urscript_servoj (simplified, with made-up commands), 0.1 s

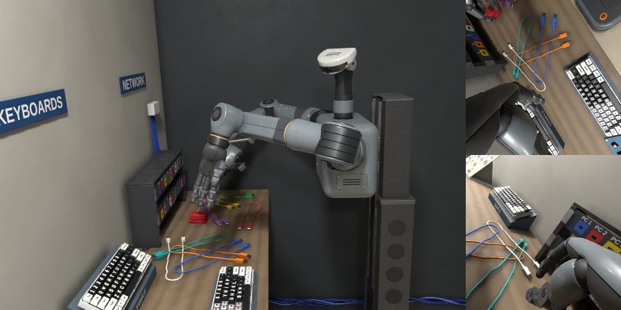R joints 83 66 -89 107 -112 24 -139, 551 -15 112, 12 24 -96, 78 58 24, 9, tips 25 28 124, 25 64 125, 6 44 75, -13 40 67. L joints 79 102 -62 134 88 -90 -29, 471 362 290, 14 79 -60, -35 61 71, 96, tips 17 13 122, 29 -106 123, 6 -107 125, -18 -107 121. Torso joints 604. Base. Camera 292 1435 674, 10 -96 -25, -99 -9 -5
right: servoj([1.4493, 1.1488, -1.5580, 1.8635, -1.9627, 0.4173, -2.4281])
right: rq_move(230)
right: set_thumb([0.025, 0.028, 0.124])
right: set_index([0.025, 0.064, 0.125])
right: set_middle([0.006, 0.044, 0.075])
right: set_ring([-0.013, 0.040, 0.067])
left: servoj([1.3836, 1.7822, -1.0789, 2.3366, 1.5322, -1.5686, -0.5106])
left: rq_move(0)
left: set_thumb([0.017, 0.013, 0.122])
left: set_index([0.029, -0.106, 0.123])
left: set_middle([0.006, -0.107, 0.125])
left: set_ring([-0.018, -0.107, 0.121])
set_torso([0.604])
set_base([0.000, 0.000, 0.0000])

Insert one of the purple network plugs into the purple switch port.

right: servoj([1.3829, 1.1779, -1.5735, 1.8044, -1.7741, 0.3919, -2.4016])
right: rq_move(231)
right: set_ring([-0.013, 0.041, 0.067])
set_base([0.000, 0.000, 0.0003])
